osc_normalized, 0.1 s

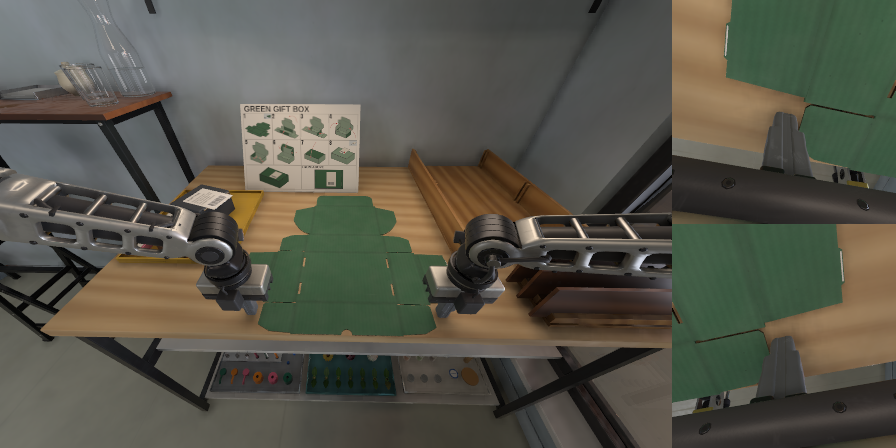R 361 -219 19, 5 0 -100, -2 -100 0, 0. L 368 175 18, 5 0 -100, -3 -100 0, 0. Base. Head 0 40. Camera 126 0 450, 76 0 -65, 0 -100 0

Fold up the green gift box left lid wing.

[-0.002, 0.024, -0.003, 0.000, 0.000, 0.000, 1.00, 0.002, -0.028, -0.007, 0.000, 0.000, 0.000, 1.00, 0.000, 0.000, 0.000, 0.000, 0.000]
